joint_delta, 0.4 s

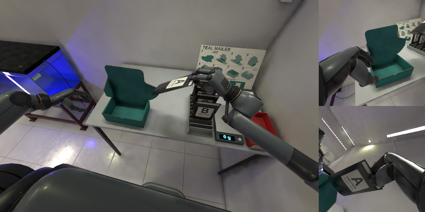R joints 23 58 -45 113 15 29 33, 533 -26 1137, 43 83 -34, -1 39 92, 0, tips 17 40 122, 24 53 125, 6 51 124, -13 49 120. L joints -50 60 38 124 104 -42 -4, 395 441 1003, 18 -49 -85, -98 -5 -18, 40, tips 17 -19 123, 26 -75 125, 6 -75 124, -15 -75 121. Torso joints 717. Base. Camera 123 17 1464, 59 14 -79, 23 -97 0

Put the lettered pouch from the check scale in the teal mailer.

R640419361347473693557500t504532483i498477488m500490495r500495498 L500500500499501499499501t500500500i500500500m500500500r500500500 B500500500
